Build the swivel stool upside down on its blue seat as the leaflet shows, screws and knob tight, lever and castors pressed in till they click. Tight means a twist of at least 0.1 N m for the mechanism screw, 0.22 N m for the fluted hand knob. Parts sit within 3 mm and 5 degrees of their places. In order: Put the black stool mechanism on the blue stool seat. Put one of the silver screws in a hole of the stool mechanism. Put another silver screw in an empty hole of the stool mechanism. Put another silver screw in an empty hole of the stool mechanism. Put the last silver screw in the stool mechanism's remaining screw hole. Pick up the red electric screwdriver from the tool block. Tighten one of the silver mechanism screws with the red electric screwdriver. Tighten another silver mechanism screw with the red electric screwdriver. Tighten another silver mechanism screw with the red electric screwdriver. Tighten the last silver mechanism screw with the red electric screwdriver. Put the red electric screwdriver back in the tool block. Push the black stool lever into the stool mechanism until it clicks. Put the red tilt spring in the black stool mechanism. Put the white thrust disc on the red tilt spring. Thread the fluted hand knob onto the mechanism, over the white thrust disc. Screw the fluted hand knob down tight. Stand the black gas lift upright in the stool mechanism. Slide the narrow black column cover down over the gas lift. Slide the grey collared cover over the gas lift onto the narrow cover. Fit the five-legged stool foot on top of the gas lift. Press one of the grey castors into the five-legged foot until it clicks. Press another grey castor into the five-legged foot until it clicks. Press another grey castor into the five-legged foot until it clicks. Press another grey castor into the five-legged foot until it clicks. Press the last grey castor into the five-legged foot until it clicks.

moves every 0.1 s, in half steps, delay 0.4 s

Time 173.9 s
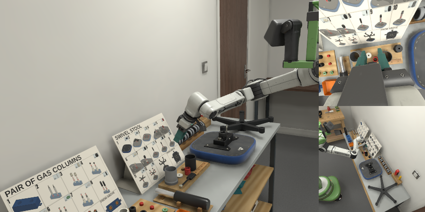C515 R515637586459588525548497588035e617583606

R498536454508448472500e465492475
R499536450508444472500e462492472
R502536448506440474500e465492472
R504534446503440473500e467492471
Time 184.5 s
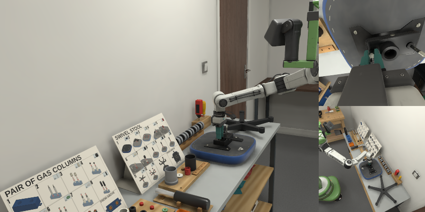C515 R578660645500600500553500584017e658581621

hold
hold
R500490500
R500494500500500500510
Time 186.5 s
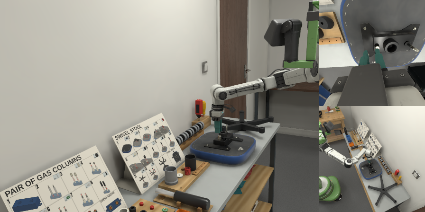C515 R573649638500600500537500593028e657574623

R466504455500462500500
R465504453500462500500e466494495
R466504455500462500500
R465506453498462501500
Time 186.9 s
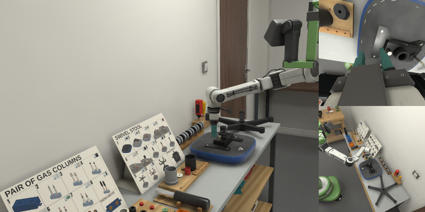C515 R565650627500600500506500600046e650575622

R465506453498460501500
R467506452500460500500
R466504455500462500500
R466504455500462500500e458494488
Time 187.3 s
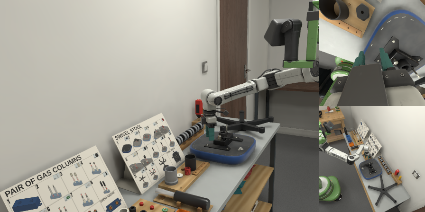C515 R559651619500600500481500598046e643574620

R466504455500462500500e458492488
R465504453500462500500e459496486
R465506453500462500500e459500483
R464506452500462500500e456500480
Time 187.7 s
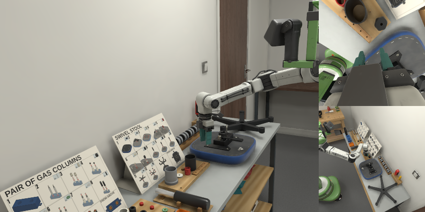C515 R551652609500600500454500589046e635574618

R460508447500462500500e454500477
R452514441500462500500e443506467
R441520435500466500500e434508457
R430528431498478501500e426514445
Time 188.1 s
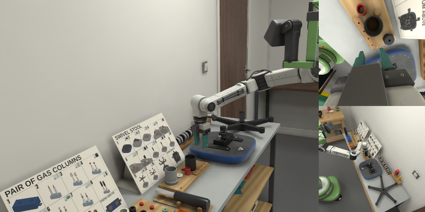C515 R544654599500600500431500572046e626573614

R430532437e427518439
R453522461501498502500
hold
hold
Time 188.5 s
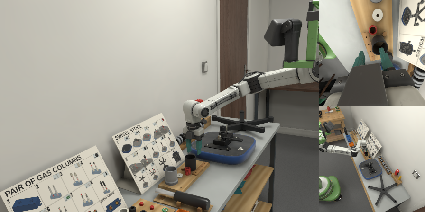C515 R531658586500600500416501554046e612575606

R502500499
hold
hold
R500536500
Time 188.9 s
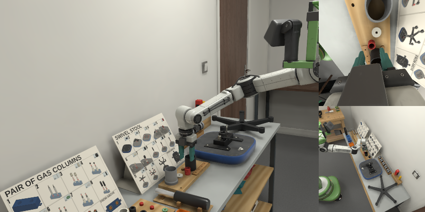C515 R525661581500600500416500554046e606577600

R500572500
R502570499
R501544502
R501532502
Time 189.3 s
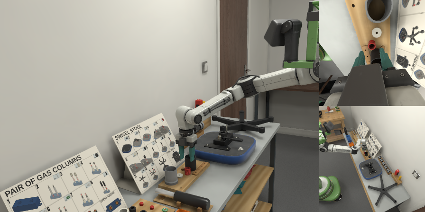C515 R525663581500600500416500554046e605578599

R500530500
R500518500
hold
R500498500
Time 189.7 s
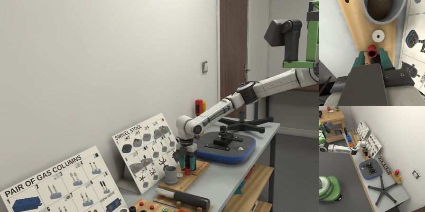C515 R525676581500600500416500554046e605585595

R502498499500500500460
R500498500500500500460
R500500500500500500460
R500500500500500500460
R502500499500500500465
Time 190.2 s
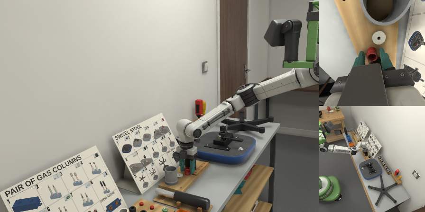C515 R526678581500600500416500554046e604587594

R500498500
hold
hold
hold
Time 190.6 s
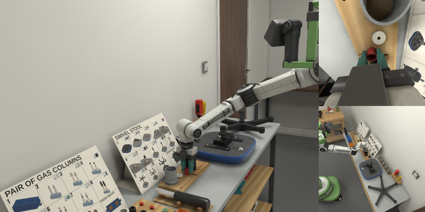C515 R526678581500600500416500554029e604587594

hold
R500472500e500478513
R500440500
R501410502
R503398500
R503388503e507438533
R509392511e513436534
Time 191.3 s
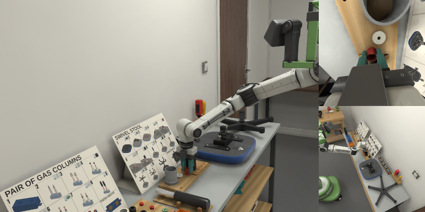C515 R525674581500600500416499554029e605583597

R526412536e530448540
R544436563e552464548
R555464582e563478549
R561486590e570488545
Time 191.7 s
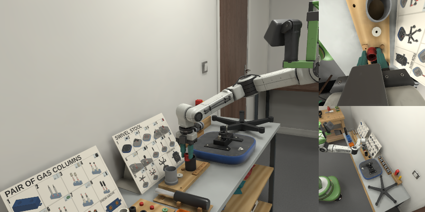C515 R526652582499600501416499554029e608571604

R566498591e569492541
R564498593e571490536
R563496591
R564496593
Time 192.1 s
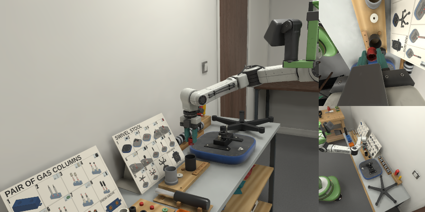C515 R535641595500600500416500554029e620566614

R564496593
R564496593e561492519
R563496591e558488516
R564498593e551486514
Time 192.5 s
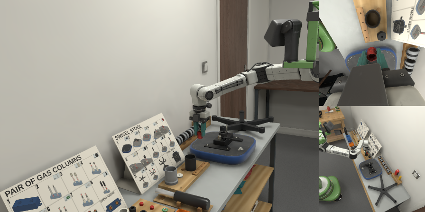C515 R549640615500600500416500554029e635564621

R564498593
R564496593
R564498590
R569502586e541496504
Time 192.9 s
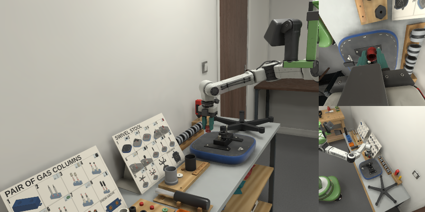C515 R563640634500600500416500554029e648562624

R580510571e551500504
R583518553e555504503
R556516528
hold
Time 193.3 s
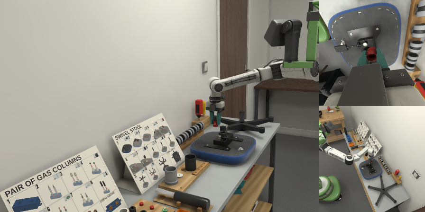C515 R576640653500600500416500554029e657562625

hold
R500498500
hold
hold
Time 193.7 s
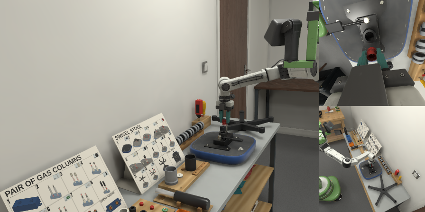C515 R590643663500600500416500554029e665563625

R510500515
R518502530
R519514531
R514528522
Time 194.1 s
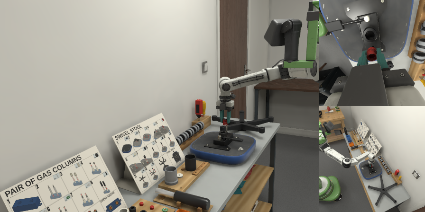C515 R590643663500600500416500554029e665563625

R508540512
R503546503
R500546497
R500540500e489518496
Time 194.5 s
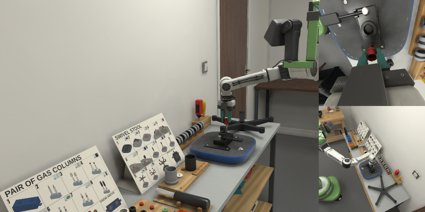C515 R593645668500600500416500554029e665565625

R500530500
R500518500
R502512499
R502512499
